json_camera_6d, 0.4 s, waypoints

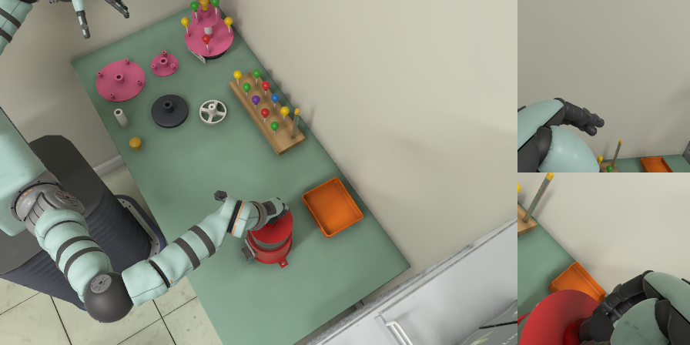R 28 110 1143, 0 40 92, 88 -44 20, 24, tips 12 22 104, 18 58 105, 3 59 105. L -343 -335 1024, 51 83 22, -81 55 -21, 81, tips 13 10 103, 18 -89 104, 3 -89 105. Camera 1335, 0 -39 -92
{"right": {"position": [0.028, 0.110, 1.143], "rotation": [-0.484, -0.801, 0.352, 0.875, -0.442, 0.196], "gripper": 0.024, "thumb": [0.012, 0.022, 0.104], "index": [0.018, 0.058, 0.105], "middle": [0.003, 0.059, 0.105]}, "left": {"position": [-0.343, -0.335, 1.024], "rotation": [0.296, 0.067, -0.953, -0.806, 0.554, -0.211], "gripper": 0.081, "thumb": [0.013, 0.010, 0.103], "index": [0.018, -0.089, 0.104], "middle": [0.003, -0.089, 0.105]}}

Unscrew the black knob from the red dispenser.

{"right": {"position": [0.028, 0.112, 1.143], "rotation": [-0.909, -0.381, 0.170, 0.417, -0.838, 0.352], "gripper": 0.011, "thumb": [0.012, 0.022, 0.104], "index": [0.018, 0.057, 0.105], "middle": [0.003, 0.058, 0.105]}, "left": {"position": [-0.342, -0.334, 1.024], "rotation": [0.295, 0.067, -0.953, -0.805, 0.554, -0.210], "gripper": 0.081, "thumb": [0.013, 0.010, 0.103], "index": [0.018, -0.089, 0.104], "middle": [0.003, -0.089, 0.105]}}
